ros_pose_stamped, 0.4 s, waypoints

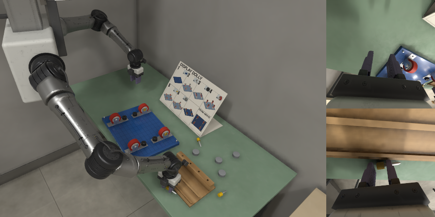R 443 -522 25, 1 -2 -100, 50 -87 2, 29. L 509 210 149, 0 0 -100, 46 -89 0, 36. Base. Camera 114 -1117 1052, 32 70 -63, 93 -37 6
right_pose: {position: {x: 0.4431, y: -0.5222, z: 0.0250}, orientation: {x: 0.966, y: 0.259, z: 0.003, w: 0.009}}
right_gripper: {position: 0.0288}
left_pose: {position: {x: 0.5095, y: 0.2099, z: 0.1492}, orientation: {x: 0.972, y: 0.237, z: 0.000, w: 0.000}}
left_gripper: {position: 0.0360}
base: {forward: 0.0000, left: 0.0000, turn_left: 0.000}

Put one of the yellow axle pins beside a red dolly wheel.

right_pose: {position: {x: 0.4430, y: -0.5220, z: 0.0248}, orientation: {x: 0.966, y: 0.259, z: 0.003, w: 0.009}}
right_gripper: {position: 0.0148}
left_pose: {position: {x: 0.5095, y: 0.2100, z: 0.1493}, orientation: {x: 0.972, y: 0.237, z: 0.000, w: 0.000}}
base: {forward: -0.0001, left: 0.0000, turn_left: 0.000}
